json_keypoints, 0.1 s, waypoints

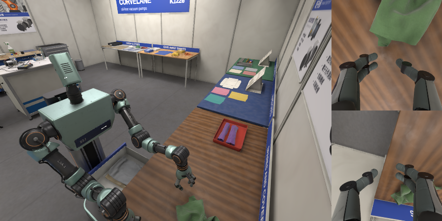R 598 -191 918, 28 0 -96, -33 94 -10, 40, tips 0 -29 146, 12 28 147, -12 28 147. L 668 148 893, 20 0 -98, -49 -87 -10, 40, tips 0 29 145, 12 -28 146, -12 -28 146. Base. Camera 852 -301 1716, -48 69 -55, 82 57 -2
{"right": {"points": [564.8, -190.9, 1033.6, 608.0, -218.9, 921.2, 588.2, -163.0, 915.4], "thumb": [0.0, -28.8, 145.8], "index": [11.5, 28.3, 146.9], "middle": [-11.5, 27.6, 146.6]}, "left": {"points": [644.9, 148.1, 1011.0, 653.7, 121.9, 890.4, 683.2, 174.1, 896.3], "thumb": [0.0, 29.3, 145.2], "index": [11.5, -28.1, 146.5], "middle": [-11.5, -28.1, 146.3]}, "base": [0.0, 0.0, 0.000]}

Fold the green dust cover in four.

{"right": {"points": [564.9, -190.4, 1034.0, 608.1, -218.4, 921.6, 588.2, -162.5, 915.8], "thumb": [0.0, -28.9, 145.7], "index": [11.5, 28.4, 146.9], "middle": [-11.5, 27.7, 146.6]}, "left": {"points": [670.5, 146.3, 990.6, 682.5, 119.9, 870.3, 711.8, 172.1, 876.9], "thumb": [0.0, 29.4, 145.1], "index": [11.5, -28.2, 146.4], "middle": [-11.5, -28.2, 146.2]}, "base": [0.5, -0.1, 0.000]}
